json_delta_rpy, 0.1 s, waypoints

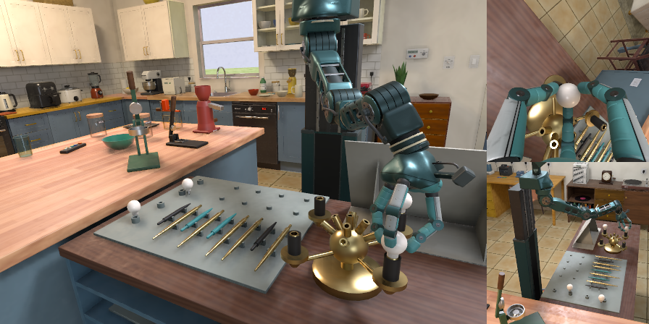R 672 316 170, 49 -10 -87, 25 -94 25, 36, tips 0 -26 152, 23 13 152, -23 13 152. Base. Camera 1201 335 481, -82 -48 -31, -49 87 -6

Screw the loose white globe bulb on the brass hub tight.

{"arm": {"position": {"x": 1.6, "y": 0.5, "z": 0.1}, "rotation": {"roll": 0.1, "pitch": -0.1, "yaw": -34.0}, "grip": 0.15, "thumb": {"thumb_x": 0.0, "thumb_y": 10.1, "thumb_z": -3.5}, "index": {"index_x": -13.0, "index_y": -7.4, "index_z": -5.3}, "middle": {"middle_x": 12.8, "middle_y": -7.3, "middle_z": -5.3}}, "base": {"forward": -0.7, "left": 0.0, "turn_left": 0.0}}
